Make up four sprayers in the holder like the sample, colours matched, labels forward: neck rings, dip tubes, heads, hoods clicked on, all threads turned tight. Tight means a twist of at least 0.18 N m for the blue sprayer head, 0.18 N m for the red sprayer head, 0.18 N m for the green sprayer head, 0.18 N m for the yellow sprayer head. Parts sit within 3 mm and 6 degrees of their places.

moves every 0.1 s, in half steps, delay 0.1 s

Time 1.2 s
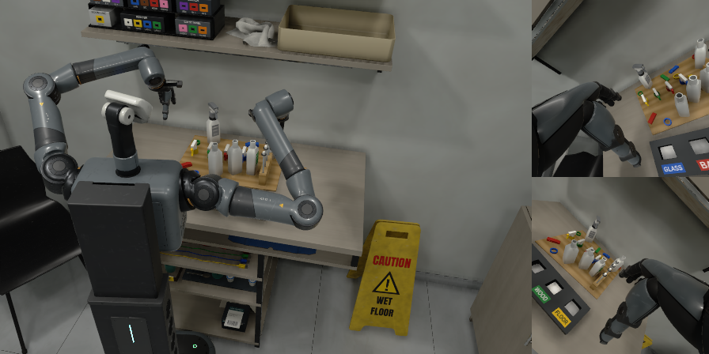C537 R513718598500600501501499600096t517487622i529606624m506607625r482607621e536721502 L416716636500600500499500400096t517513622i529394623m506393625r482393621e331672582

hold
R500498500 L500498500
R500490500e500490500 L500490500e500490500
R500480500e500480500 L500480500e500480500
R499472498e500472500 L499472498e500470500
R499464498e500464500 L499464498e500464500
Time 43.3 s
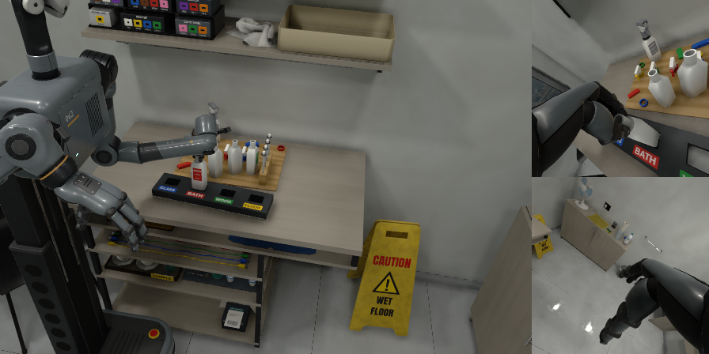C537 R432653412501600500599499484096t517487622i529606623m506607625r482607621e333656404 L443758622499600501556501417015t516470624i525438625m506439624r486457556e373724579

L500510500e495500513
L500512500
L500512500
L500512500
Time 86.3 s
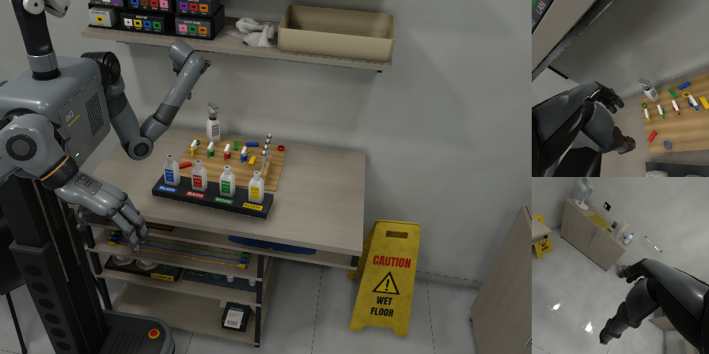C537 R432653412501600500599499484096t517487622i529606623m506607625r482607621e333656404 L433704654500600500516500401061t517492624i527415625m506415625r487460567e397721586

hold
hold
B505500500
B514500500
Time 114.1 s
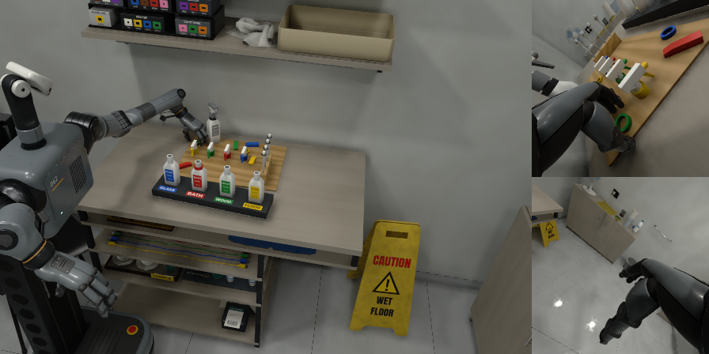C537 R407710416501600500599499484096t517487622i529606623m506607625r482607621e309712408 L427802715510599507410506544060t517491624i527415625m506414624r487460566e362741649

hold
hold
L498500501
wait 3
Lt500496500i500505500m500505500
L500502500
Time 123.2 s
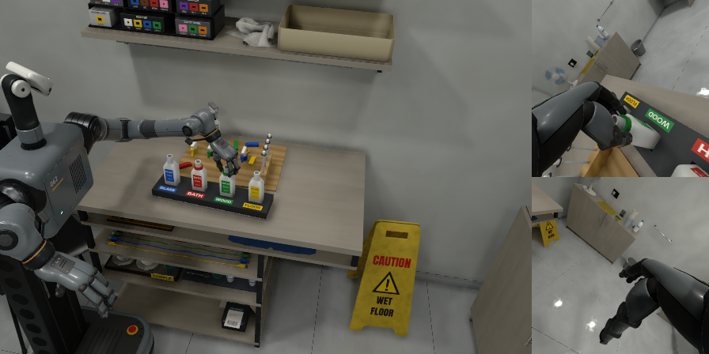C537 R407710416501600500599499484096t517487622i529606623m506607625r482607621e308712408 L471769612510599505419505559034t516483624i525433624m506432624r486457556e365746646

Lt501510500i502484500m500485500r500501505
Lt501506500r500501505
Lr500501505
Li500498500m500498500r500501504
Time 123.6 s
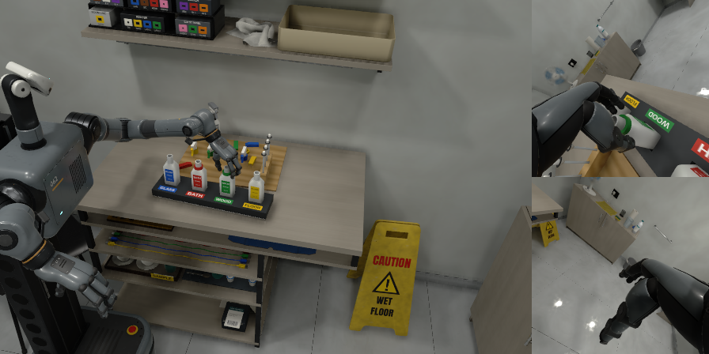C537 R407710416501600500599499484096t517487622i529606623m506607625r482607621e309712408 L471769612510599505419505559058t516492624i527417624m506417624r487458562e365746646

Lr500501503
hold
hold
L498498501r500500501
L498492501
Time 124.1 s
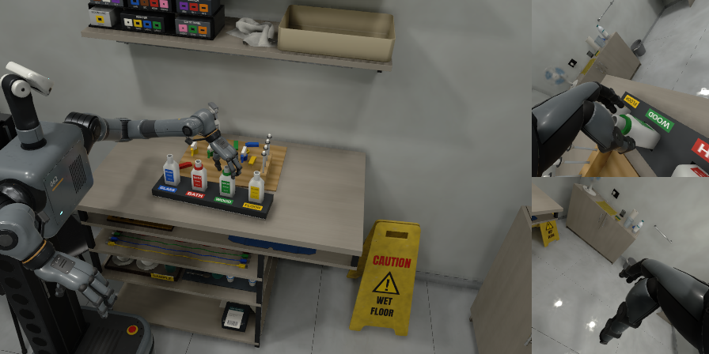C537 R407710416501600500599499484096t517487622i529606623m506607625r482607621e309712408 L471768612510599505419505559061t517492624i527416624m506415624r487460566e365746646

L500468500
L499444506t500499500
L492438533498500501500
L482450564498500504500
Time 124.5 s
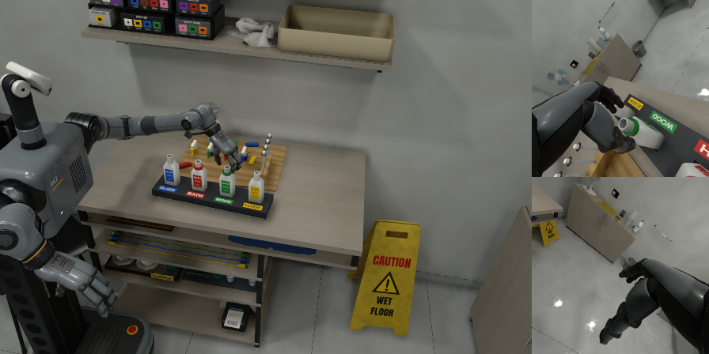C537 R407710416501600500599499484096t517487622i529606623m506607625r482607621e308712408 L471759615510599505419505559060t517492624i527416624m506415624r487460567e367743648

L470484588496500505500
L457518595496502505500
L446548583496504505500
L441564565496506505500
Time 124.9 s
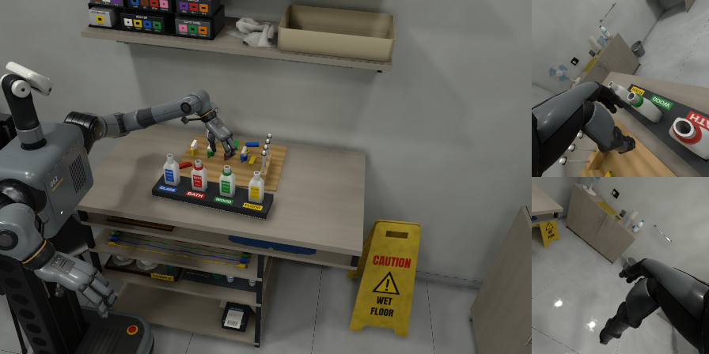C537 R407710417501600500599499484096t517487622i529606623m506607625r482607621e308712408 L463759631507600502420504560060t517492624i527416624m506415624r487460567e361742649

L435574554497506507500
L432578549499504506500
L431578544498504504500
L431578545498504504500
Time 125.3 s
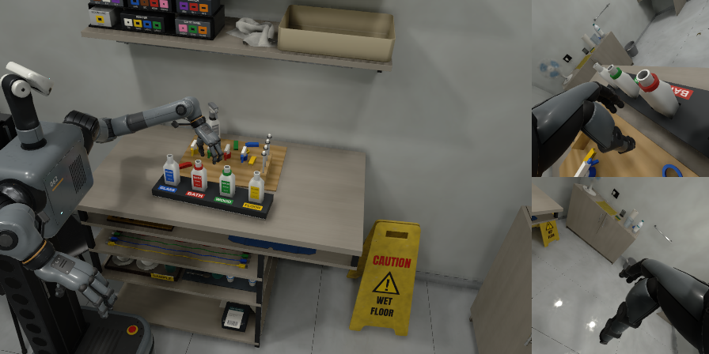C537 R407710416501600500599499484096t517487622i529606623m506607625r482607621e309712408 L449775643504600500422503562060t517492624i527416624m506415624r487460567e348747646

L432578546500504503500
L438576544501504504500
L453566534500504503500
L470550519
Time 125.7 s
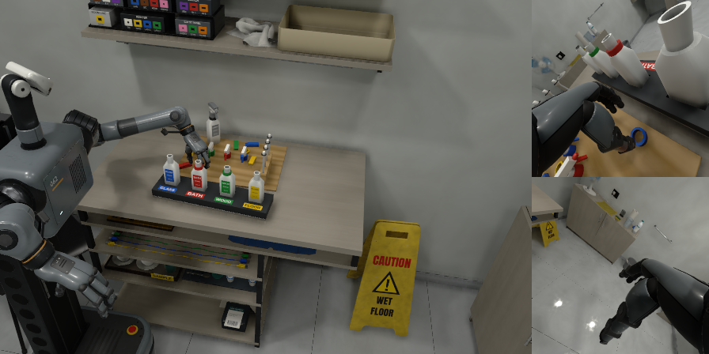C537 R407709416501600500599499484096t517487622i529606623m506607625r482607621e309712408 L435791652502600499424502565060t517492624i527416624m506415624r487460567e336750642

L486528508
L497508502501500502500
hold
hold
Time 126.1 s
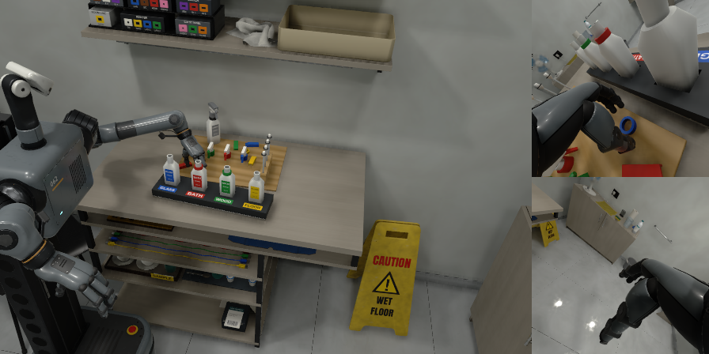C537 R407710416501600500599499484096t517487622i529606623m506607625r482607621e309712408 L433796654501600499424502565060t517492624i527416624m506415624r487460567e334751640

L500508500t500498500i500503500m500503500
L500516500t500496500i499506500m500505500
L500522500t500496500
L502522499t500496500i500505500m500505500
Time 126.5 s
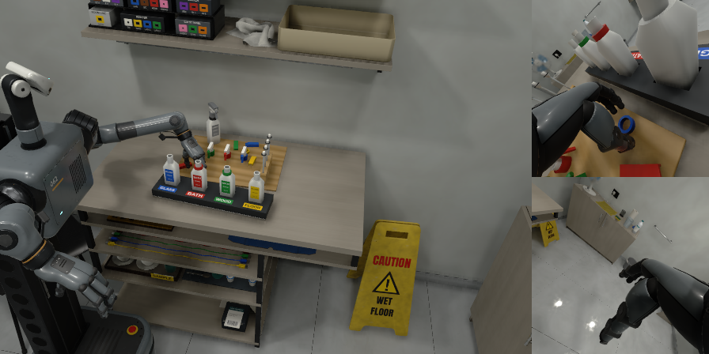C537 R407710416501600500599499484096t517487622i529606623m506607625r482607621e308712408 L433799654501600499424502565054t517489624i527419624m506418624r487460567e334752640

L502516499t500496500i500505500m500505500
L500510500t500496500i500505500m500505500
Lt500496500i500505500m500505500
Lt500496500i500504500m500505500
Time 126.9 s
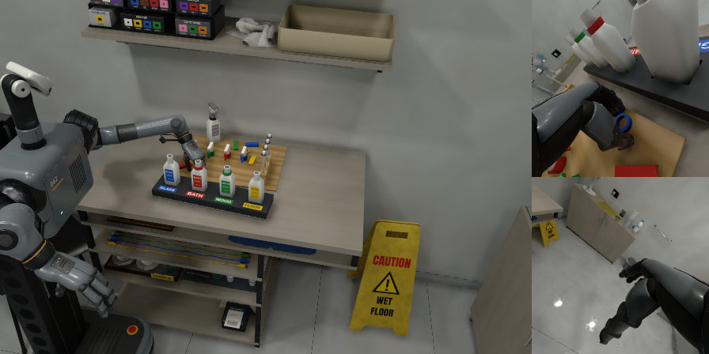C537 R407710416501600500599499484096t517487622i529606623m506607625r482607621e308712408 L433802654501600499424501565043t517485624i526426624m506425624r487460567e335753639

Lt500496500i500504500m500505500
Lt500495500i500504500m500505500
Lt500494500i500504500m500505500
Lt500494500i500504500m500505500
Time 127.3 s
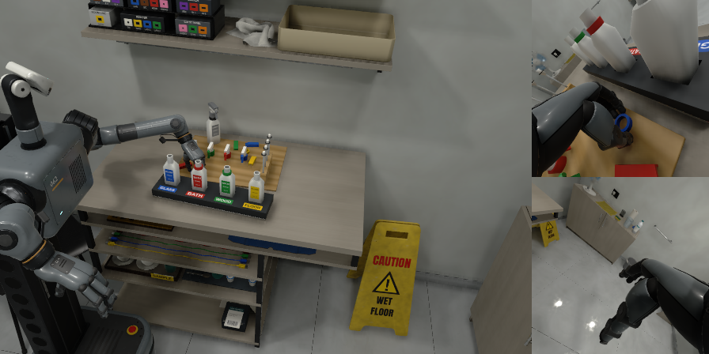C537 R407710416501600500599499484096t517487622i529606623m506607625r482607621e309712408 L433802654501600499424501565034t516482624i526431624m506431624r487460567e335753639

Lt500494499i500504500m500505500
Lt500498499i500504500m500501500
Lt501495499i500501500m500501499
Lt501490498i500502499m500503498r500500498
Lt501485498i500504499m500506498r500500497
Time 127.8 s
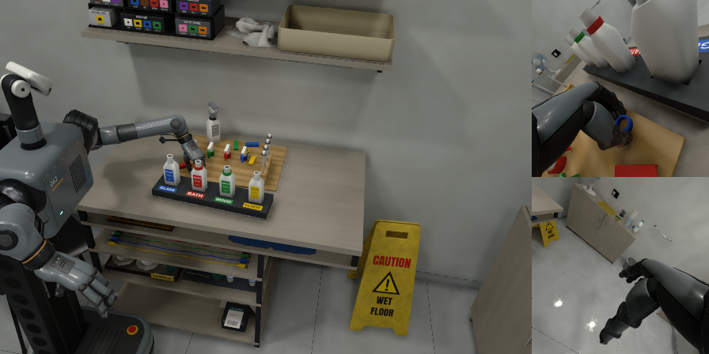C537 R407710416501600500599499484096t517487622i529606623m506607625r482607621e309712408 L433802654501600499424501565031t516481623i525433625m506433624r487460567e335753639

Lt501485497i500506498
Lr500500497
Lm500507498r500500497
L500496500r500500497
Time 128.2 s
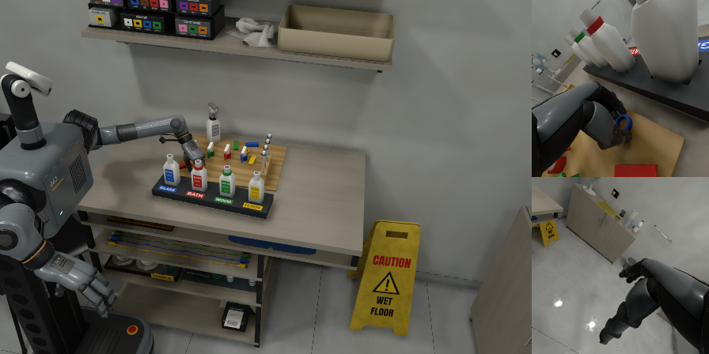C537 R407710416501600500599499484096t517487622i529606623m506607625r482607621e308712408 L433802654501600499424501565029t516478623i525433624m506433624r487460563e335753639

L499474498500502500500r500500497
L497446492500506503500
L492422479497514507500t501487498r500499497
L486408463495524511500
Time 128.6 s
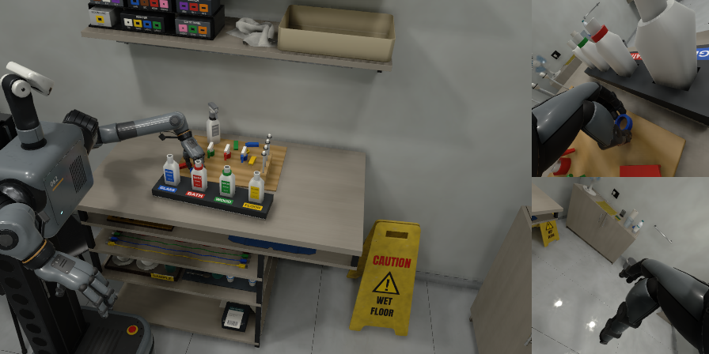C537 R407710417501600500599499484096t517487622i529606623m506607625r482607621e309712408 L432796653500600499426501567029t516478623i525433624m506433625r487460560e335751641

L483404456497530512500
L483404453498534514500r500499498
L481404452496534515500
L477406450497532517500
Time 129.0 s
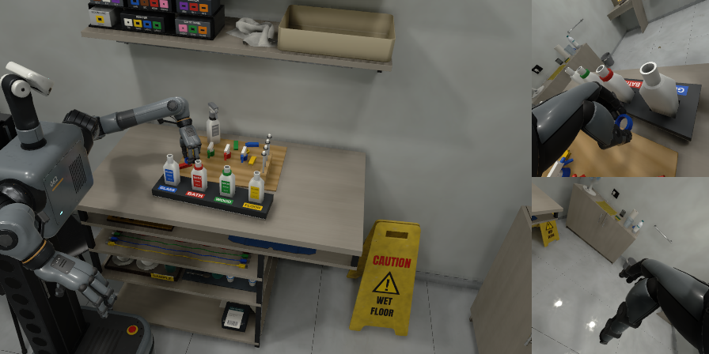C537 R407710416501600500599499484096t517487622i529606623m506607625r482607621e309712408 L429776645492600498441497581029t516479624i525433624m506433625r487459558e338744646

L465418444500530517500e513450528
L452436441500530517500e493426532
L451464449500524517500e483432524
L460488462499514513500e485462510
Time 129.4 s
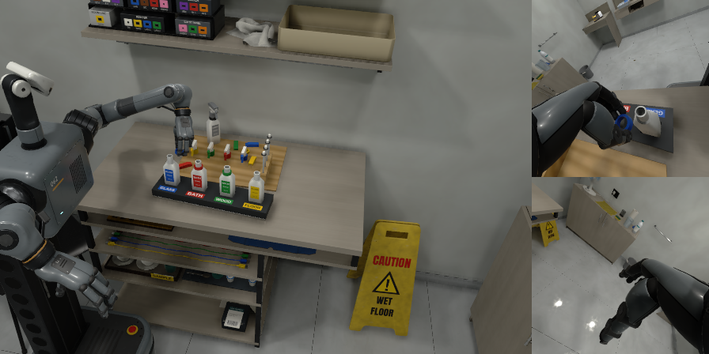C537 R407710416501600500599499484096t517487622i529606623m506607625r482607621e309712408 L420758632478598502464490593029t516479624i525433624m506433625r487458556e339730653

L478498479500506507500e490486503
L493500493500502503500
hold
hold
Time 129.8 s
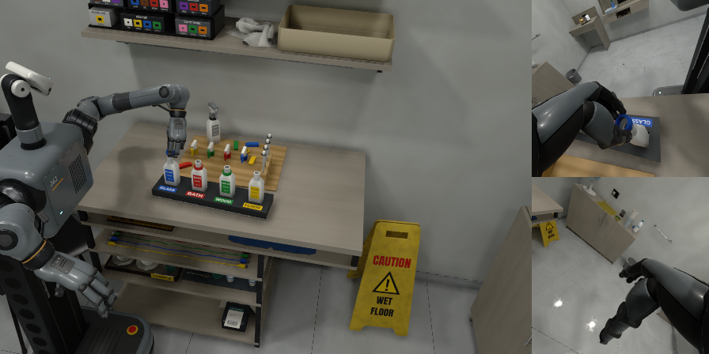C537 R407710416501600500599499484096t517487622i529606623m506607625r482607621e308712408 L415757628474597504468488594029t516479624i525433624m506433625r487458556e338728654

L498502501
L500506503499500498500
L500508503
L498510504499500498500
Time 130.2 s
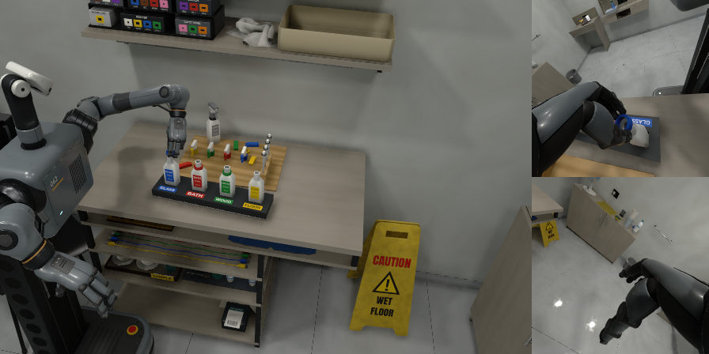C537 R407710416501600500599499484096t517487622i529606623m506607625r482607621e308712408 L415758628475597503468489594029t516479624i525433624m506433625r487458556e337728653

L494508502
L493506500
L493504500
L491504501498500494500
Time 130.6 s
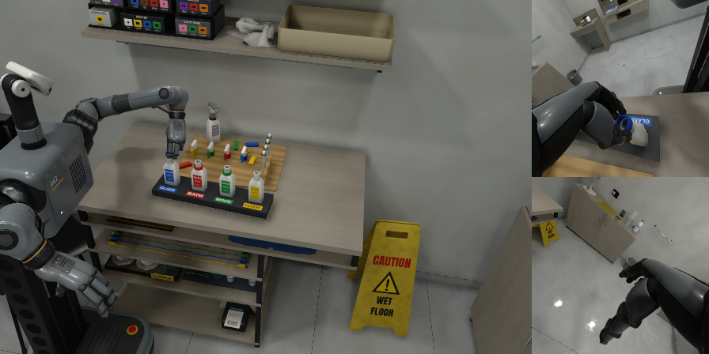C537 R407710416501600500599499484096t517487622i529606623m506607625r482607621e308712408 L414760629475597502468489594029t516479624i525433624m506433625r487458556e336729653

L490504503497500485500
L490504503495500479500
L491506501495500476500
L496508501497500475500
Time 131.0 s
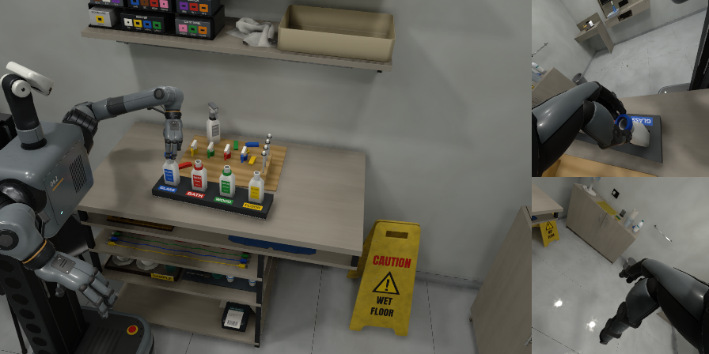C537 R407710416501600500599499484096t517487622i529606623m506607625r482607621e308712408 L413761629484599500467495594029t516479624i525433624m506433625r487458556e330733650

L498510501496500478500
L498510501497500485500
L500510500
L502510499
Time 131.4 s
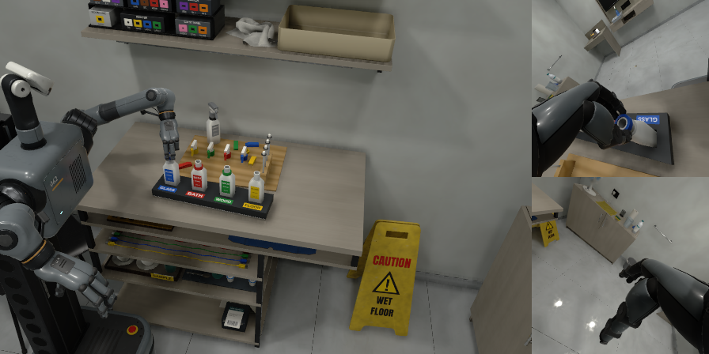C537 R407710416501600500599499484096t517487622i529606623m506607625r482607621e308712408 L412763629501600497467503594029t516479624i525433624m506433625r487458556e324739644

L502510499
L500510500
L500510500
L500510500
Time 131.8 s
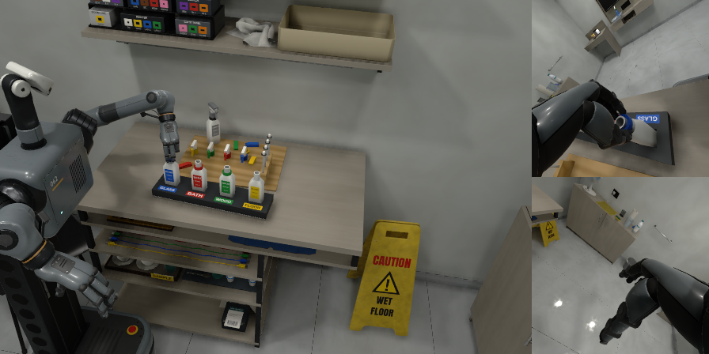C537 R407710416501600500599499484096t517487622i529606623m506607625r482607621e308712408 L413765629500600497467503594029t516479624i525433624m506433625r487458556e324740644

L500510500
L500510500
L500510500
hold
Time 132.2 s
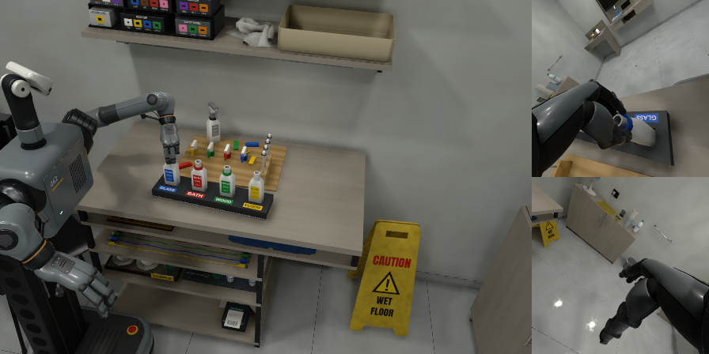C537 R407710416501600500599499484096t517487622i529606623m506607625r482607621e308712408 L413767629500600497467503594029t516479624i525433624m506433625r487458556e324740644

L498502501
hold
L500502500
Lr500499500
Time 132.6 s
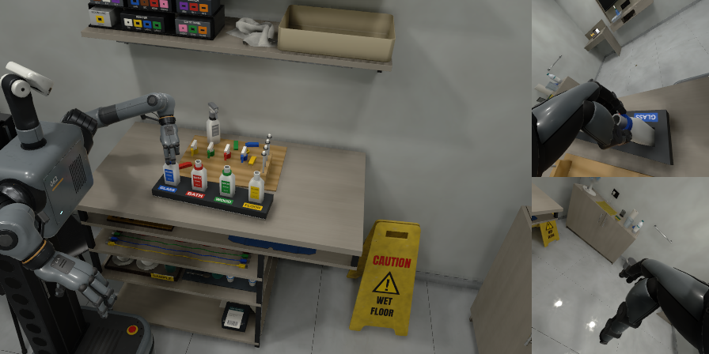C537 R407710416501600500599499484096t517487622i529606623m506607625r482607621e308712408 L413768629500600497467503594029t516478624i525433624m506433624r487458556e323740644

Lt500494499i500503500m500503499
Lt500501500i500499500m500500501r500501500
Lm500499500r500501500
Lt500502500i500498500m500498500
Lt500502500i500498500m500498499
Lt500503500i500497500m500497500
Lt500508500i501491500m500489500r500501504
L500500500t501512500i501485500m500485500r500502506
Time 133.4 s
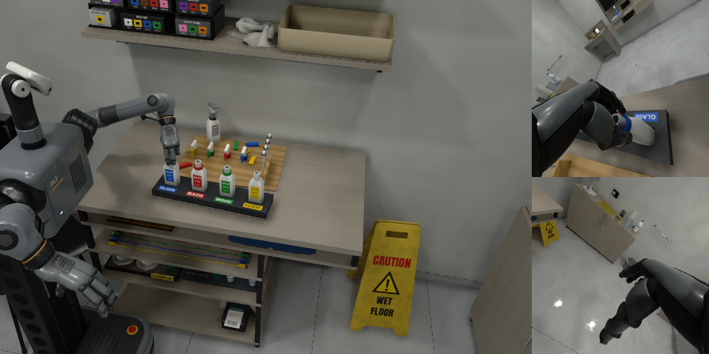C537 R407710416501600500599499484096t517487622i529606623m506607625r482607621e308712408 L413768629500600497467503594037t516482624i526429624m506430625r487458556e323740644

Lt501508500m500487500r500502506
Lr500501506
hold
Lr500499503
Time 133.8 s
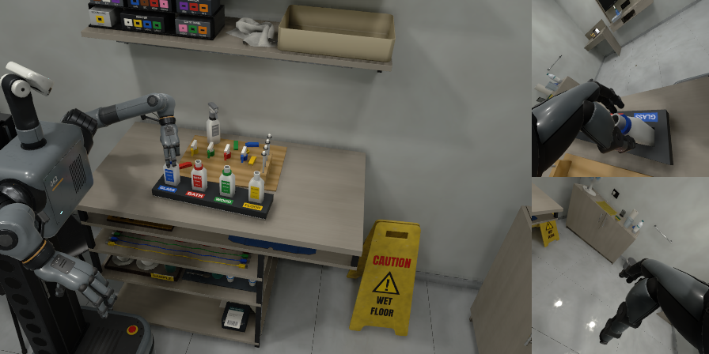C537 R407710416501600500599499484096t517487622i529606623m506607625r482607621e308712408 L413768629500600497467503594059t517491624i527416624m506415625r487460563e323740644

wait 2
Lr500500501
L500498500
L500482500
L500456500
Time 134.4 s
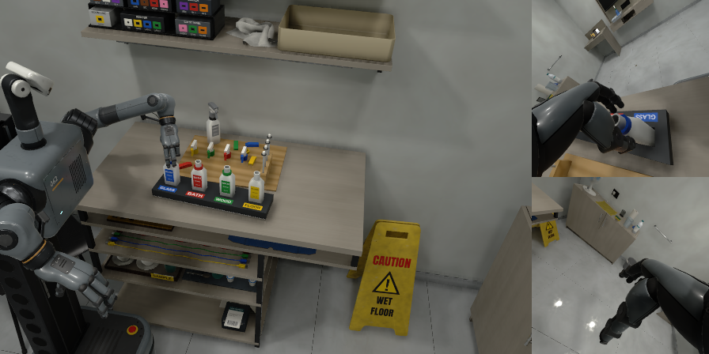C537 R407710416501600500599499484096t517487622i529606623m506607625r482607621e308712408 L413768629500600497467503594060t517492624i527415624m506415625r487460567e324740644

L515448514502494499500e514484517
L536454533500482500500
L556474551500472500500
L569494562500466500500
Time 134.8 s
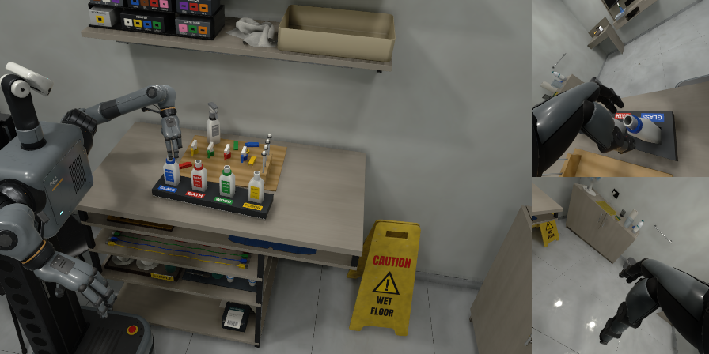C537 R407710416501600500599499484096t517487622i529606623m506607625r482607621e309712408 L416759632501600498462502592060t517492624i527415624m506415625r487460567e327737647

L572508566500464500500
L572512566500462500500
L572514566502462499500
L572518566502462499500
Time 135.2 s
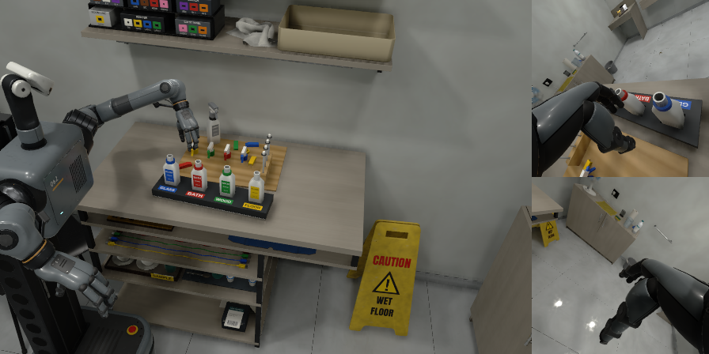C537 R407710416501600500599499484096t517487622i529606623m506607625r482607621e309712408 L433759648501600497436502577060t517492624i527415624m506415625r487460567e339735651

L572520566502462499500e541486512
L572522566502464499500
L571522565502464499500
L570524563502462499500
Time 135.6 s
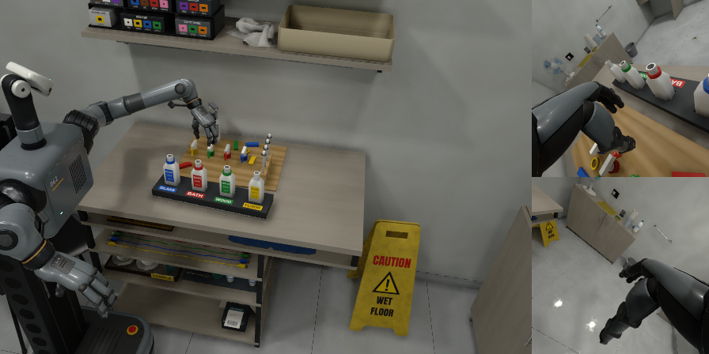C537 R407710416501600500599499484096t517487622i529606623m506607625r482607621e309712408 L447763660501600498420502560060t517492624i527415624m506415625r487460567e346733653

L567528563502462499500
L566530561502462499500
L562530559503462498500
L560532556503464498500
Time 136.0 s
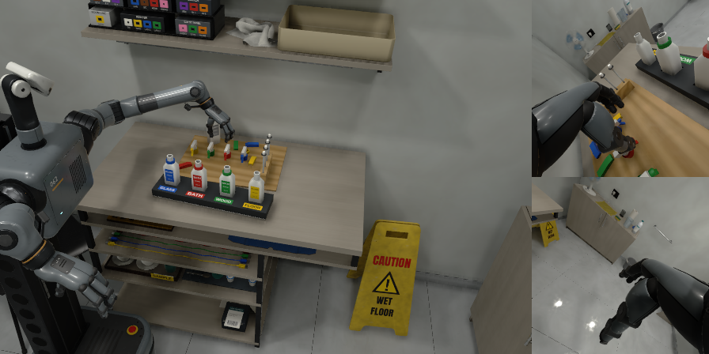C537 R407710416501600500599499484096t517487622i529606623m506607625r482607621e309712408 L463769675501600498406502533060t517492624i527415624m506415625r487460567e360731654

L556536554502464499500
L551538550503462500500
L545540546503462500500
L541542544502464499500
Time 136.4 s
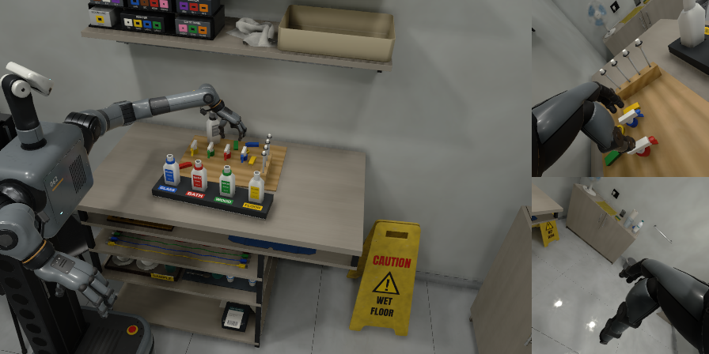C537 R407710416501600500599499484096t517487622i529606623m506607625r482607621e309712408 L475776686501600499400501506060t517492624i527415624m506415625r487460567e371731652

L536546540502464499500
L533548536502462499500
L529550533503464500500
L528554532503464500500
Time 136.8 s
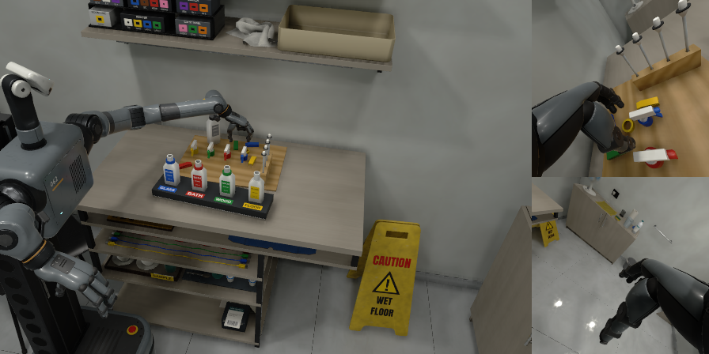C537 R407710416501600500599499484096t517487622i529606623m506607625r482607621e309712408 L481784694501600499402501482060t517492624i527415624m506415625r487460567e378734649

L520554525502470499500
L513548515502478499500
L506534508503488500500
hold
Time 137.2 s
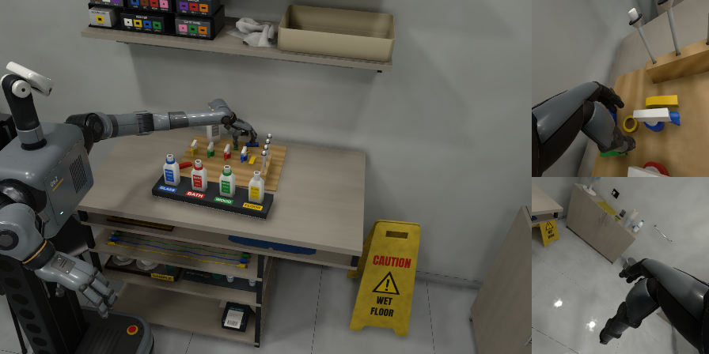C537 R407710416501600500599499484096t517487622i529606623m506607625r482607621e309712408 L486796699501600500408501460060t517492624i527415624m506415625r487460567e388737643

hold
L500500500500500500500
hold
hold
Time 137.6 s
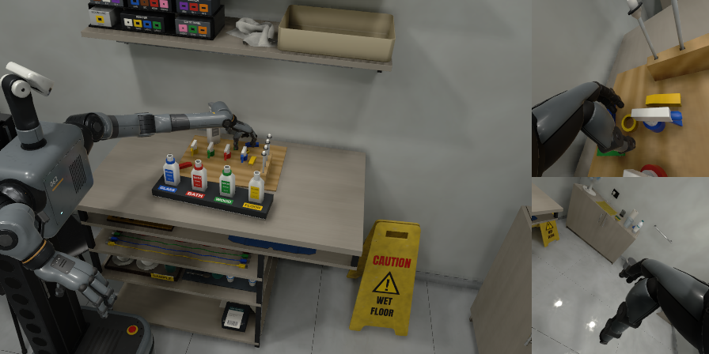C537 R407710416501600500599499484096t517487622i529606623m506607625r482607621e309712408 L486796700501600501409501459060t517492624i527415624m506415625r487460567e389737642

L502504499i500501500m500501500
L503510498t500495500i499506500m500505500
L504516495
L504522495i500505500m500505500
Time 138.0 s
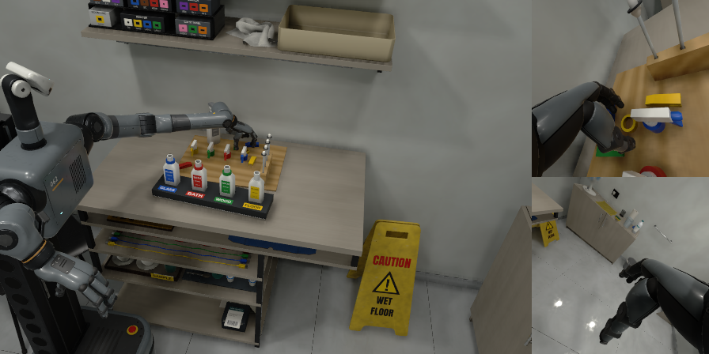C537 R407710416501600500599499484096t517487622i529606623m506607625r482607621e309712408 L487798699501600501409501459055t517490624i527418624m506417625r487460567e390738642

L503524498t500496500i500505500m500505500
L503518500t500496500i500505500m500505500
L500512500t500496500m500505500
Lt500496500i500504500m500505500
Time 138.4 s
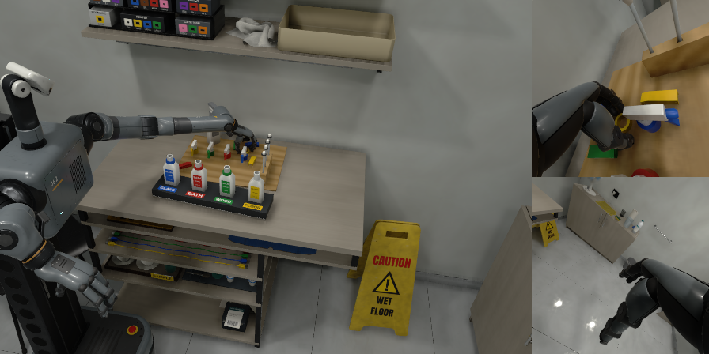C537 R407710416501600500599499484096t517487622i529606623m506607625r482607621e309712408 L487802699501600501409501459046t517485624i526424624m506423625r487460567e392738640

Lt500496500i500504500m500505500
Lt500495500i500504500m500505500
Lt500495500i500504500m500505500
Lt500494500i500504500m500505500
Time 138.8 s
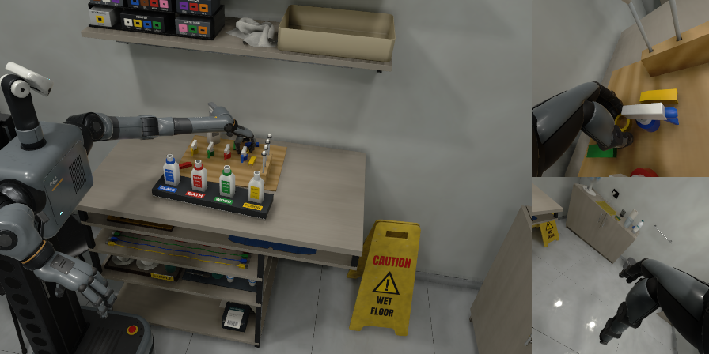C537 R407710416501600500599499484096t517487622i529606623m506607625r482607621e309712408 L487802699501600501409501459038t517483624i526429624m506429625r487460567e392738640

Lt500494500i500504500m500505500
Lt500494500i500504500m500506500
Lt500499499i500504500m500500499
Lt500497499i500499500m500502499
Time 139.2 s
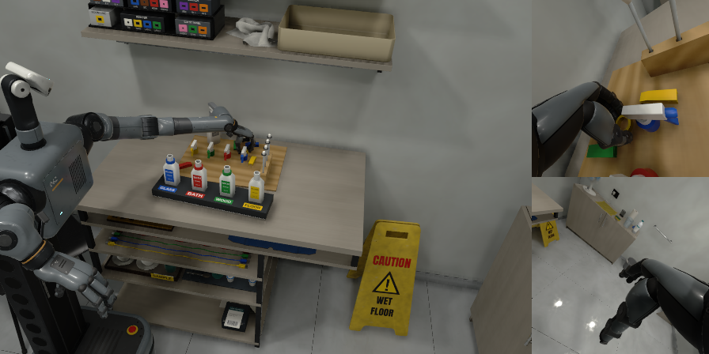C537 R407710416501600500599499484096t517487622i529606623m506607625r482607621e309712408 L487802699501600501409501459031t517481624i525434625m506434625r487460567e392738640

Lt501491498i500501499m500504498r500500499
Lt501486498i500503499m500506498r500500497
Lt501483497i500506499m500508498
Lr500500497
Lr500500497
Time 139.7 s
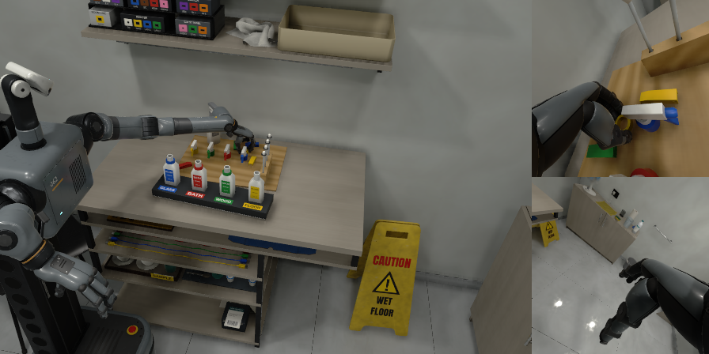C537 R407710416501600500599499484096t517487622i529606623m506607625r482607621e309712408 L487802699501600501409501459029t517479623i525434624m506434625r487460564e392738640

L500500500m500508497r500500497
L500476500r500500497
L502446499
L506414491r500500497
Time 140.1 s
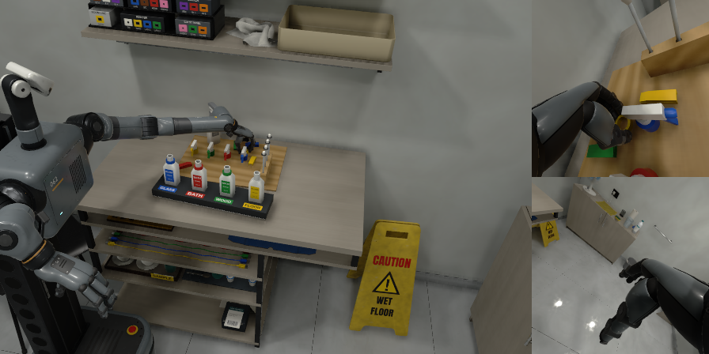C537 R407710417501600500599499484096t517487622i529606623m506607625r482607621e309712408 L487799699501600501409501459028t517479624i525434625m506434625r487460561e390737642

L506398478500500503500e475470527
L511400457502500506500e480468524
L516412437501500509500i500506498r500499499
L517428421500500510500
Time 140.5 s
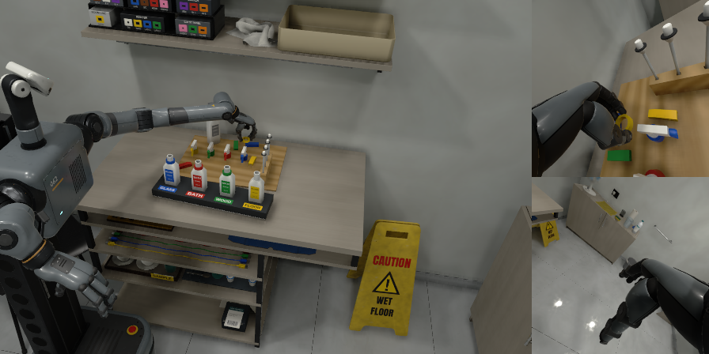C537 R407709416501600500599499484096t517487622i529606623m506607625r482607621e309712408 L489779692498600502409499459028t517479624i525434625m506434625r487460558e385732647

L516440412500500510500
L512448403501500509500r500499499
L509454400500500507500
L510458397500500507500
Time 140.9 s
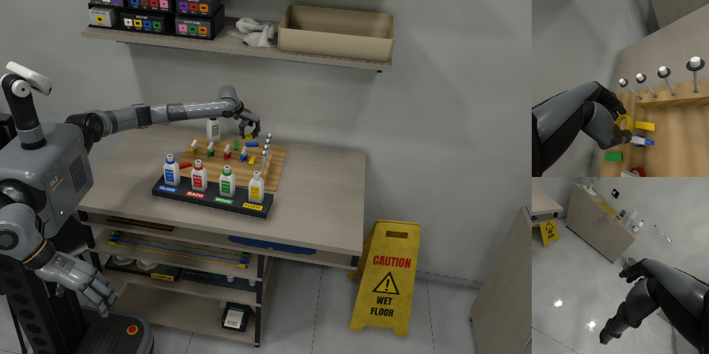C537 R407710416501600500599499484096t517487622i529606623m506607625r482607621e308712408 L492767676492600503409494459028t516479624i525434624m506434625r487459557e385730647

L510464394500500507500
L510470394500502507500
L510472394499502508500e531494485
L512476393499500508500
